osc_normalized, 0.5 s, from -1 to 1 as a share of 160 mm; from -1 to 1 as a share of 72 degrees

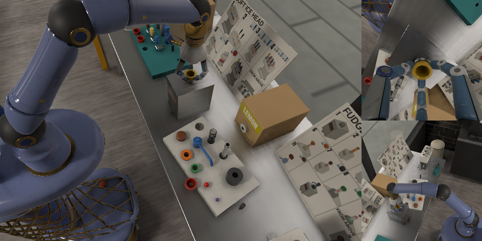R 596 95 202, -1 2 -100, 98 18 -1, 36, tips 0 -26 146, 25 14 146, -21 12 146. Camera 343 -461 847, 19 50 -84, 94 -34 1

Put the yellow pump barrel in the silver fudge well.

[0.002, 0.001, -0.002, 0.000, 0.000, 0.013, 0.37, -0.003, -0.105, 0.030, 0.113, 0.068, 0.038, -0.091, 0.062, 0.032]
